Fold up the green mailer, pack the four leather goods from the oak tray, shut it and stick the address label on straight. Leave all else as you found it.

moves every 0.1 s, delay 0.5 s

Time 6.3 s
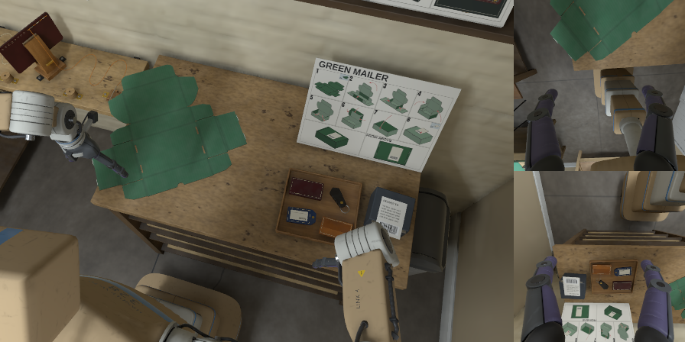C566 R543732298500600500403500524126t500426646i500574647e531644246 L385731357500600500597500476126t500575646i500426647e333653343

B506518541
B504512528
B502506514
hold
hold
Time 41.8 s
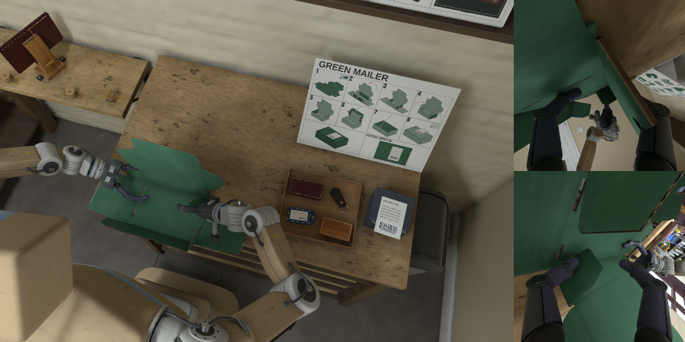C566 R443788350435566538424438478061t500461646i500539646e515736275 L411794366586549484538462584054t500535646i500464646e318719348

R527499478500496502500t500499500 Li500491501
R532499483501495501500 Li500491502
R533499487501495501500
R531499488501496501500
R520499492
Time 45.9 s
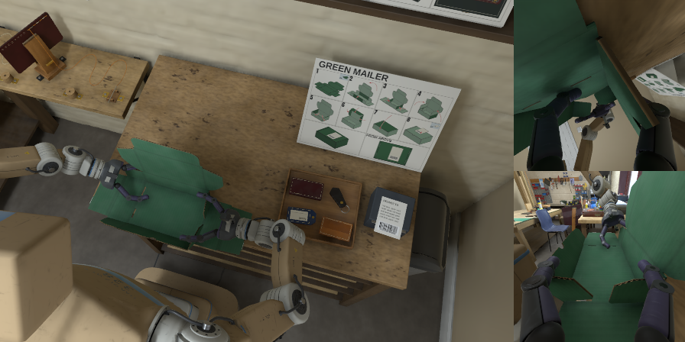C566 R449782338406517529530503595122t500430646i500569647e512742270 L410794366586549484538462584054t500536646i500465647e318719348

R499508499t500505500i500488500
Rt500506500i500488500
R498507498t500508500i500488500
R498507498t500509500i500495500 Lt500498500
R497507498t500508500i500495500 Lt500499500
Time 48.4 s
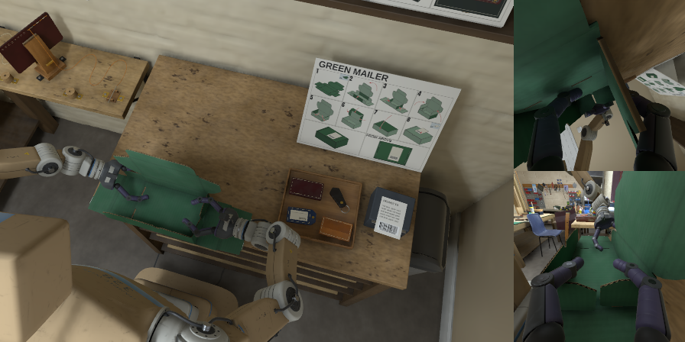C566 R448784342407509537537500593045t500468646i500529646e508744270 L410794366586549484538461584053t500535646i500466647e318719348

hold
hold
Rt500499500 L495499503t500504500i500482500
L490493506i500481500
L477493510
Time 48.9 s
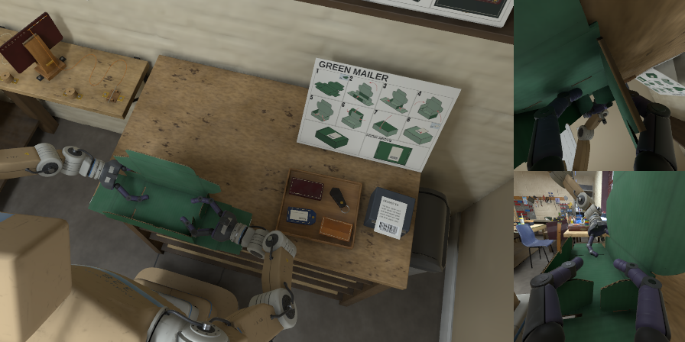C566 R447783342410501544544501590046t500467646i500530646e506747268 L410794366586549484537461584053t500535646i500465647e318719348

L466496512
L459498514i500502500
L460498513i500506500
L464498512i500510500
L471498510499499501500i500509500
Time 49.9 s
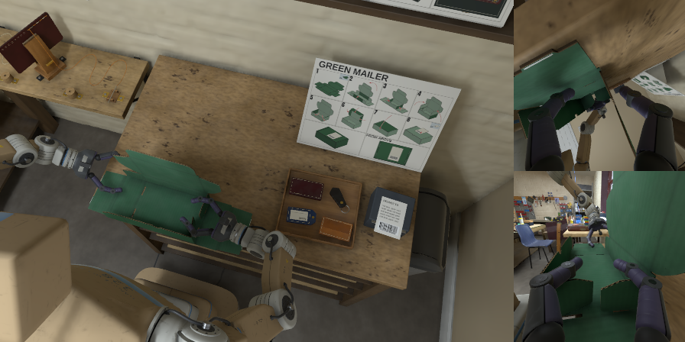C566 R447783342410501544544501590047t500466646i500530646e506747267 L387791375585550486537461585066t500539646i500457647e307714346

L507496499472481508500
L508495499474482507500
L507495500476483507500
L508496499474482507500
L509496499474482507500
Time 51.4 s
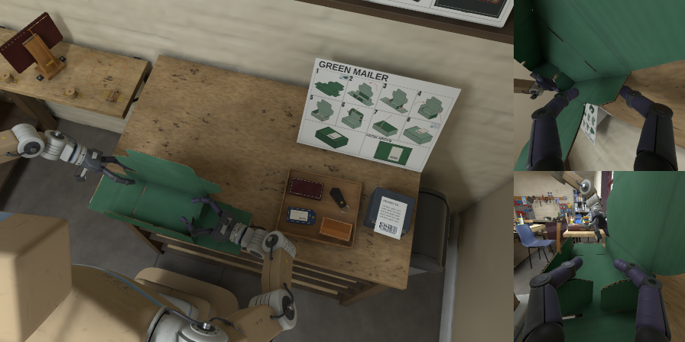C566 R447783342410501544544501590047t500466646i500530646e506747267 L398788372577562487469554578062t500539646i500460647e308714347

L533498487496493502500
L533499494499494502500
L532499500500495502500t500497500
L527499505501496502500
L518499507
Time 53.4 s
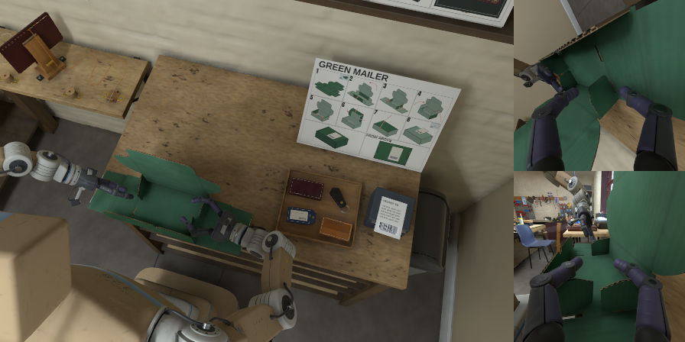C566 R447783342410501544544501590047t500466646i500530646e506747267 L391787356577563489446574541062t500539646i500460647e297714339

L489499473486488500500
L498500471492492500500
L513500479497496500500
L524499490500500500500
L526499507503505500500
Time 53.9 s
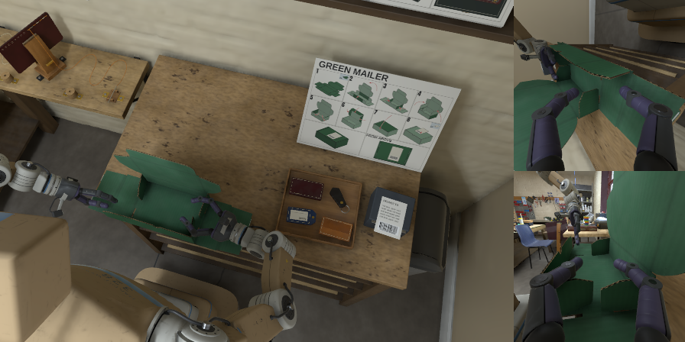C566 R447783342410501544544501590047t500466646i500530646e506747267 L381786347579560488440580498062t500539646i500460647e286711331

L521499520506509500500
L522498524508512500500
L528498519509513500500
L533499509508513501500
L535499499507513501500
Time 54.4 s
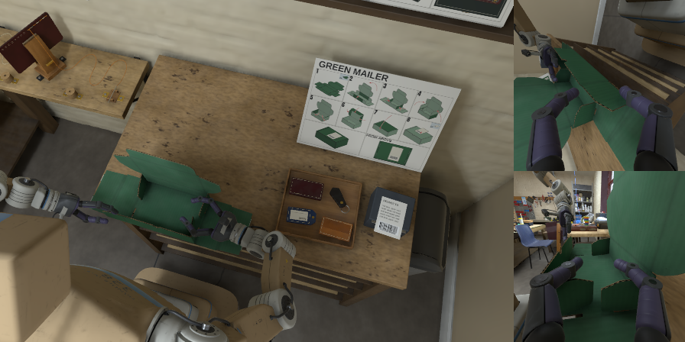C566 R447783342410501544544501590047t500467646i500530646e506747268 L388786341580559488440579492062t500539646i500460647e287715331

L533499489506512501500e530502518
L531498483506511501500t500498501
L525499479505510501500
L517499479503508500500
L509499482502506500500t500498500
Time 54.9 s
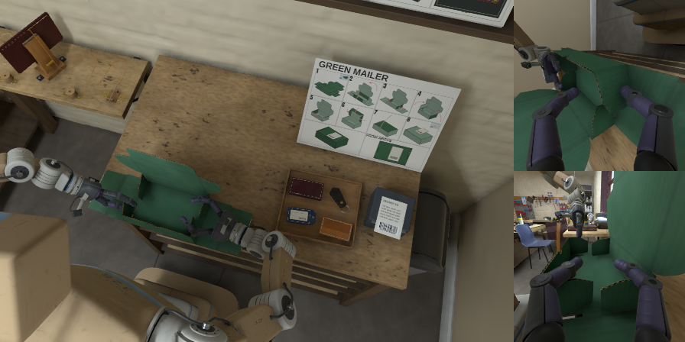C566 R447783342410501544544501590047t500466646i500530646e506747267 L401786347576561479440579514064t500541646i500460647e302718342

L502499489
L493499504499497500500
L484499518497493500500
L476499522496491499500
L471499518497491499500t500500499
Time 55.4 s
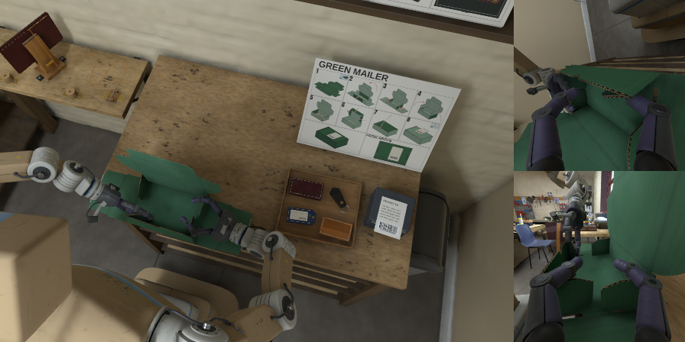C566 R447783342410501545545501590047t500466646i500530646e506747267 L412786338571564471443577530062t500540647i500460647e312719346

L468499514497492499500
L469499512497492500500t500501500
L480499507498495500500
hold
hold
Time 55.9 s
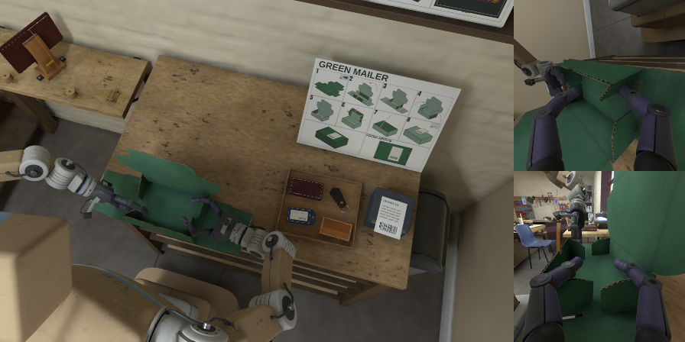C566 R447783342410501544545501590047t500466646i500530646e506747267 L403786345575562476441578520061t500538646i500460647e304717343

hold
hold
hold
L501500500
hold
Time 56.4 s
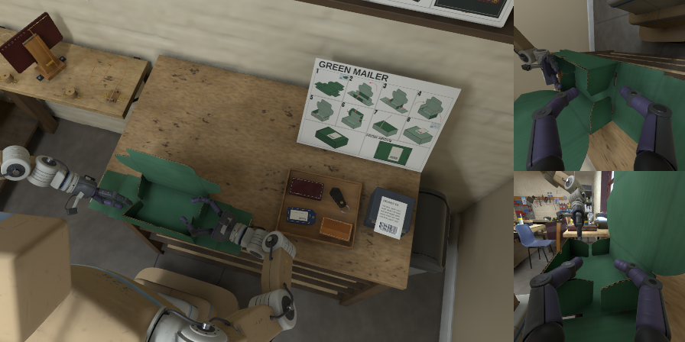C566 R447783342410501544545501590047t500467646i500530646e506747267 L395786348576562480440579514062t500539646i500460647e298715340

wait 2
Rt500499500 L493500496494492496500t500495500i500510500
Rt500497500i500505500 L485501492489484491500
Rt500496500i500507500 L481501490487480489500t500495500i500505500
Rt500496500i500508500 L481502490487480489500t500495500i500504500
Rt500496500i500508500 L482502490487480488500t500497499i500505499
Rt500496501i500509501 L482502490487481488500t500491498i500515497
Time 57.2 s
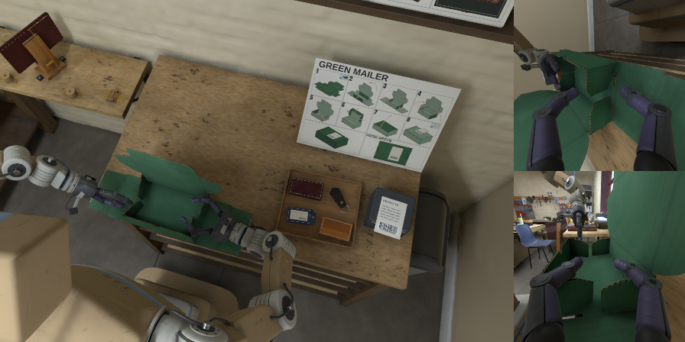C566 R447783342410501544544501590047t500466646i500530646e506747267 L394786348578560481441580509059t500538646i500462647e296716338

Rt500496501i500509501 L482501489487480489500t500498500i500501500
Rt500496500i500510501 L482501489486480489500i500496501
Ri500509500 L483501489487480489500
Ri500509500 L483502489487480488500e494507479
L484502489487480489500e496509479
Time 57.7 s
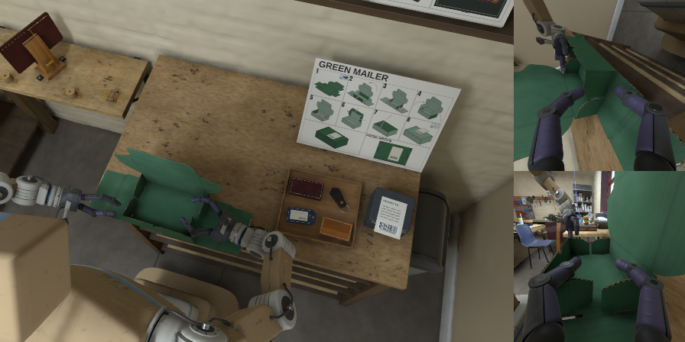C566 R447783342410501544544501590053t500463646i500533646e506747267 L385787344591541499461587471039t500530645i500474646e284719324

L485501490487480489500
Ri500507499 L484503489486479488500
L484505489487480488500
Ri500506499 L486510490489483490500
L490516492492488493500
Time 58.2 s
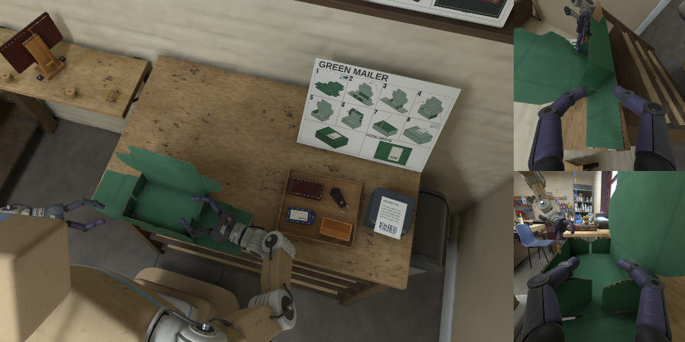C566 R446783342410501544544501590060t500461646i500537647e506747267 L376788340594527521489582444042t500530646i500471647e279722312

Rt500499500 L495527493496493497500
L498535493
Ri500505500 L500526495500499500500
hold
Ri500504500
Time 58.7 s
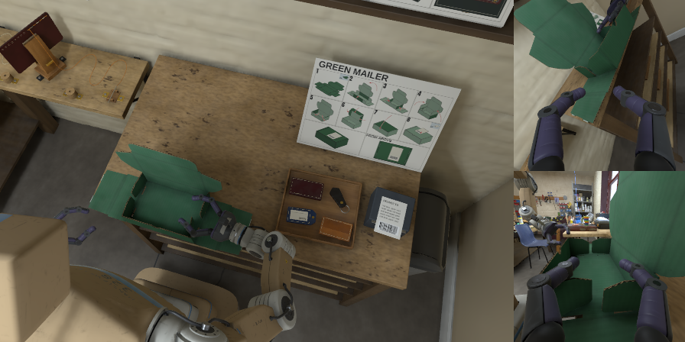C566 R446783342410501544544500590061t500461646i500539647e506747267 L367791336587518546524566428042t500530646i500471647e280729300

hold
Rt500499499
hold
Ri500504500 L501499501
Ri500503500 L501499502
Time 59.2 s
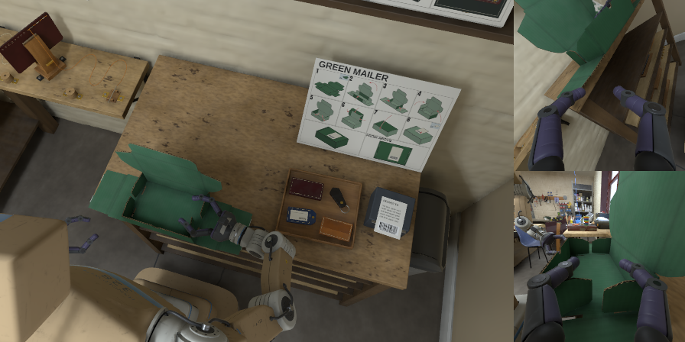C566 R446783342410501545545500590061t500461646i500539647e506747267 L366802333586517549529563428042t500530646i500471647e285737295

hold
Rt500498501
hold
hold
L503516504
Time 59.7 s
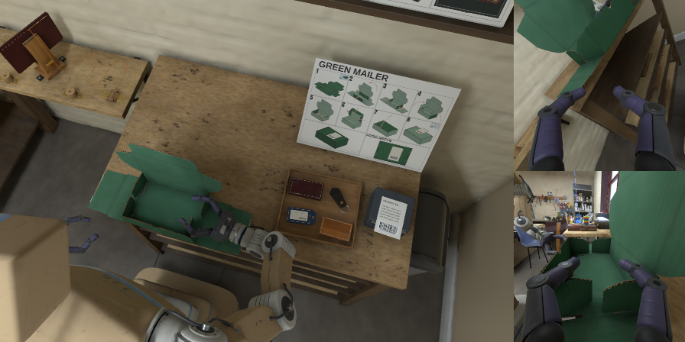C566 R446783342410501545545500590059t500462645i500538647e506747267 L366802334585517549529563428042t500530646i500471647e285737295

L505531510
L507529516
L508518520
L508502519500500501500
L507487516502500502500
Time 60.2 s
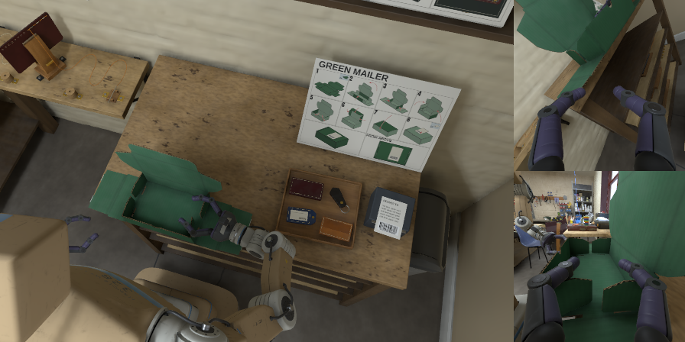C566 R447783342410501544545500590059t500462646i500538647e506747267 L366802334585517549528563428042t500530646i500471647e287738295

L505475510503500503500e483483516
L504469505504501503500
Rt500499499 L505467504506501504500
L507468504509502506500
L512470508516503509500
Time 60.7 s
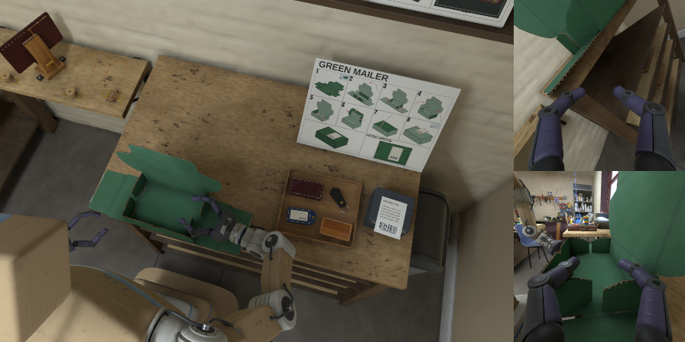C566 R447783342410501545545500590059t500462646i500537647e506747267 L370811343586517549528565429042t500530646i500471647e294744297

L517473511521505512500
L520475513523505514500
Ri500504500 L522478513522505515500i500499499
Rt500499501 L525481513521505515500
Rt500499501 L527482514521504516500i500498500
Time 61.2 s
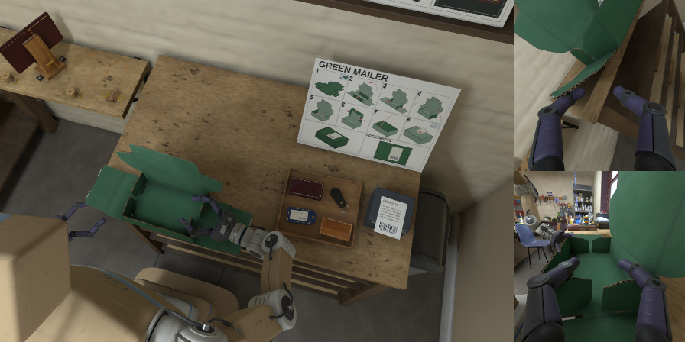C566 R447783342410501544545500590059t500462645i500537647e506747267 L373795346585518550519577439042t500530646i500471647e285734304

L528485513520504516500
L529488512518503516500
L529492511515502515500i500498501
Rt500499500 L528494510512502515500i500497501e516507515
L525497507510502514500e515505515
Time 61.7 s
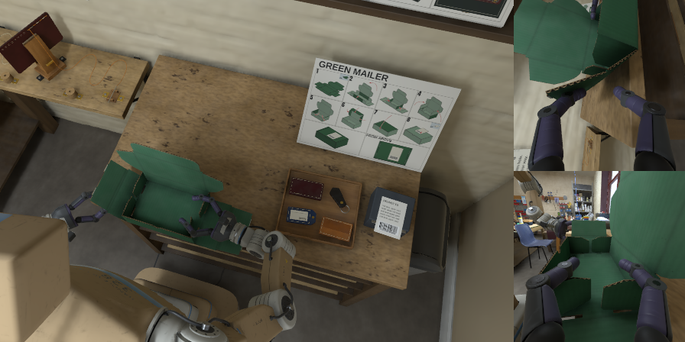C566 R447783342410501544544500590060t500461646i500538647e506747267 L383785353584520550495595471041t500530646i500472646e286732311

L521499504508503513500
L516502501510505518500
L512503499513507524500
L511503497514508527500i500499501
L509504496513508527500
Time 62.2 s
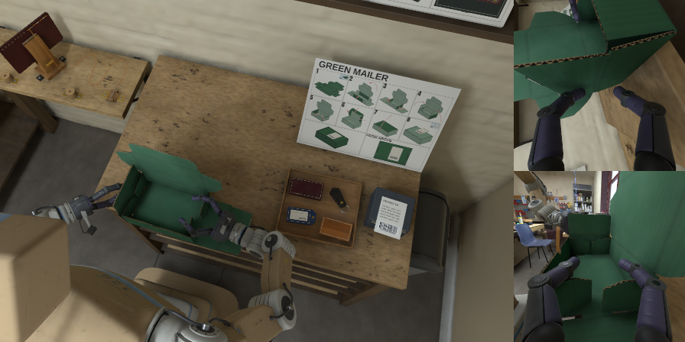C566 R447783342410501545545500590059t500462646i500538647e506747267 L398781359580528553467594501043t500530646i500470646e293735318

Rt500499499i500504500 L507505496512508526500
L506506496512508526500i500501500
L505507496511507525500
L504509496511507525500i500502500e521507509
L504509496509507526500i500503500
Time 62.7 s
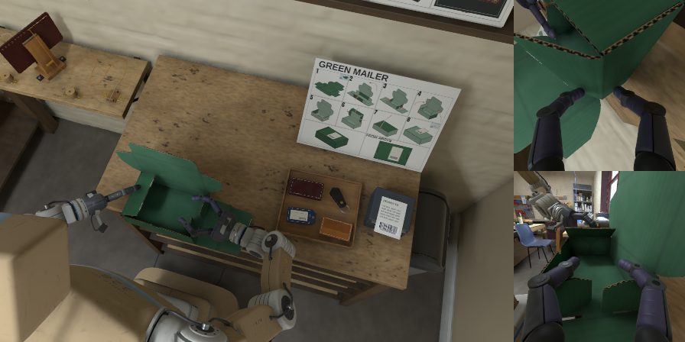C566 R447783342410501545545500590059t500462646i500538647e506747267 L403783359573544553438575523044t500530646i500469647e299736323

Rt500498500 L504509496508507527500
L503510496506506528500
Rt500497501 L502510496505506527500i500503499
L501506498503503517500
Ri500505500 L500502499501501507500
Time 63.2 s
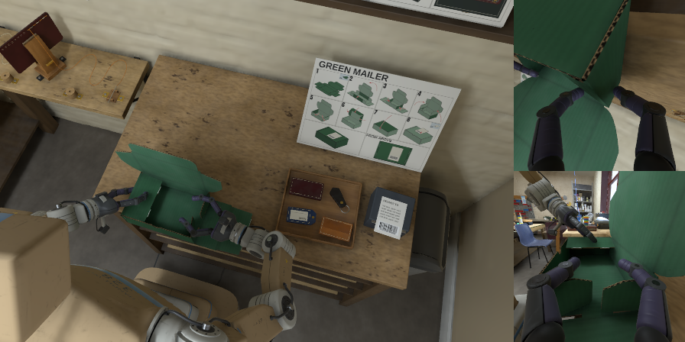C566 R447783342411501545545500589058t500463645i500537647e506747267 L405787357557561555418535546044t500530646i500469647e308738328

hold
hold
L499502501500495499500t500495500
L498505503501490498500i500499500
Ri500506500 L497506504501489499500t500495500
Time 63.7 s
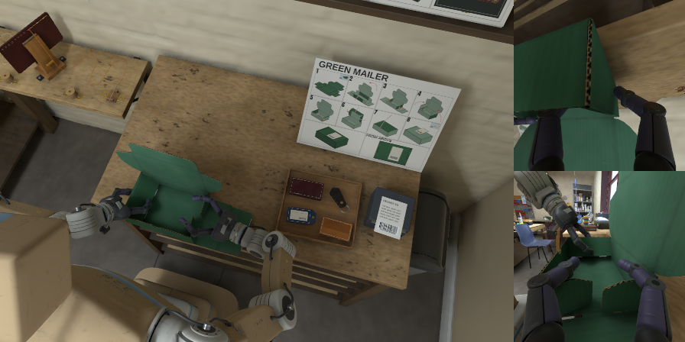C566 R447783342410501545545500590059t500461646i500537647e506747267 L406791356536574557417498555042t500530646i500471646e320740332

L497505504501491500500t500495498i500510498
Rt500499499 L497502502500495500500t500483493i500530490
L498500502t500473487i500545479
L497499501t500476488
L497499500t500479491i500527488
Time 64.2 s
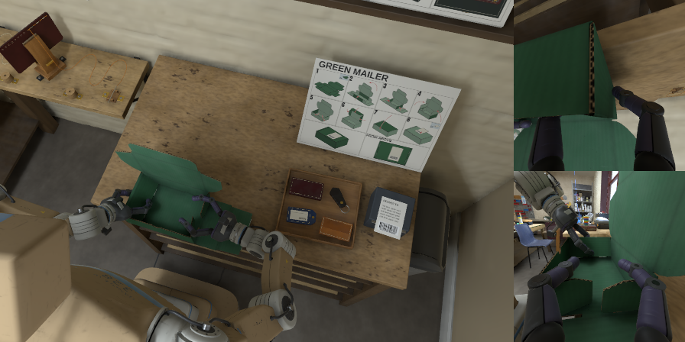C566 R447783342411501545545500589059t500461646i500537647e506747267 L405793357532573560412499548039t500526646i500470646e326737337

L497499501500500498500t500477490i500530486
L498499500499500496500t500480491i500525488
L499498499498500493500t500484494i500514495
Ri500506499 L498498500497500490500t500486495
L498498500496500487500t500491497i500508498
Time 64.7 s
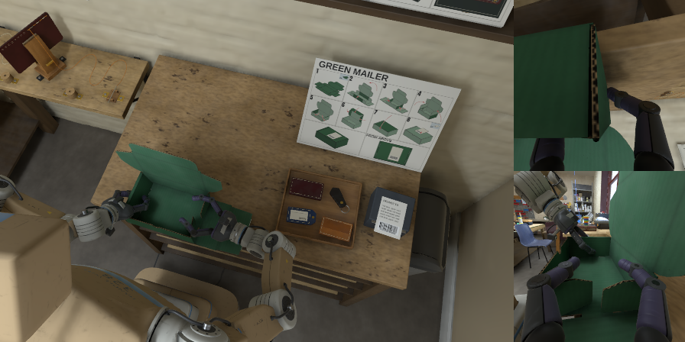C566 R447783342411501545545500589058t500462646i500537647e506747267 L404794358528573562409499542013t500516642i500485642e327736338

L499498501496500486500t500492497
Rt500498501i500506500 L499498501496500486500t500490496i500513495
L499499500496500486500t500489496
L499499500496500486500i500515494
L499499500496500485500t500487494i500520491
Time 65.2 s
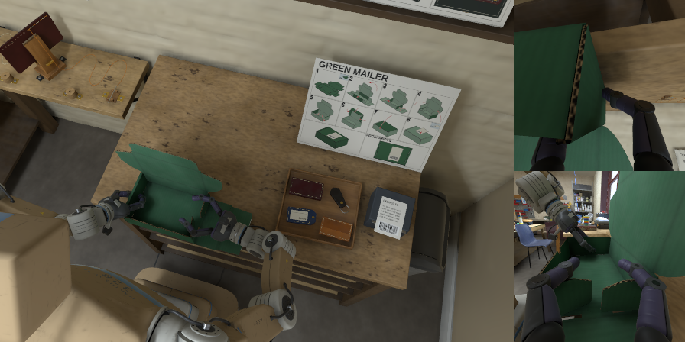C566 R447783343410501545545500590059t500462646i500538646e506747267 L402794358536572559410511542004t500510643i500490643e316739331

L499499500496501486500t500484492i500525487
Ri500505500 L499499500496501488500t500481490i500529483
L500498500498500493500t500479488i500533479
Rt500499499 L500498499499500497500t500476486i500537475
Ri500504500 Lt500475485i500539472
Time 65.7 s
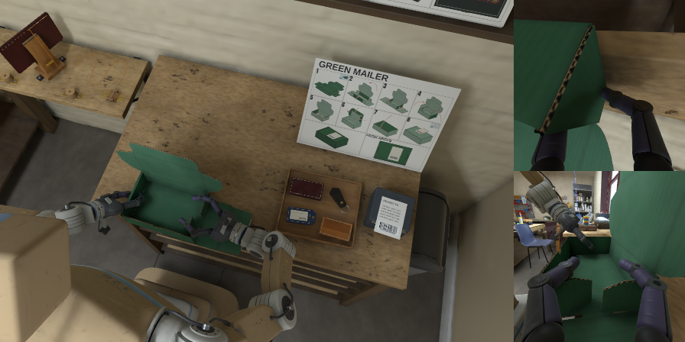C566 R447783342410501545545500590060t500461647i500538646e506747267 L402793359553565554415535539005t500510643i500488645e306738327

Lt500476485
hold
hold
hold
L500497498
